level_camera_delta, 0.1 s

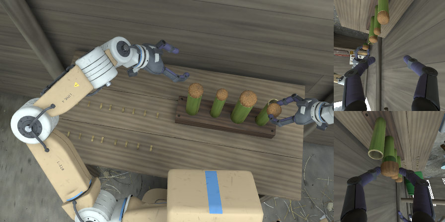R 357 1049 398, -51 79 34, -56 -1 -83, 38, tips 0 -26 145, 0 28 146. L 40 894 486, 70 67 26, -34 0 94, 67, tips 0 42 146, 0 -41 146. Base. Camera 2091, 0 94 35, 100 0 0

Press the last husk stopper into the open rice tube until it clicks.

R512493532501509500485t500532485i500454475 L500500500500500500501t500500500i500499500 B500500500
